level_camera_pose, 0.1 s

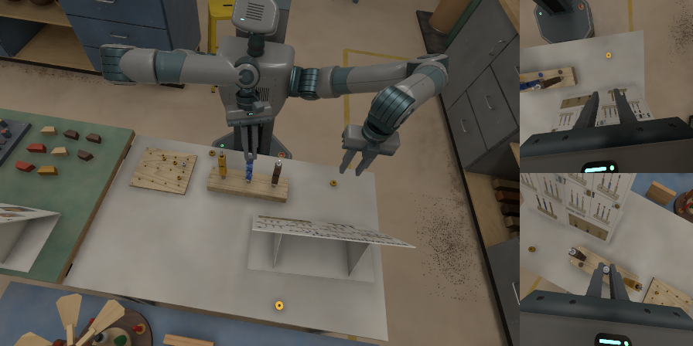R 19 724 506, 8 92 -38, -98 0 -21, 14. L 315 671 432, 0 100 0, 99 0 -14, 36. Base. Camera 1756, 6 85 52, 100 -7 0
R505681377508592462402500479014 L579668358500600500599500486036 B500500500

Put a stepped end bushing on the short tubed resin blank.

R505684377508592462402500479000
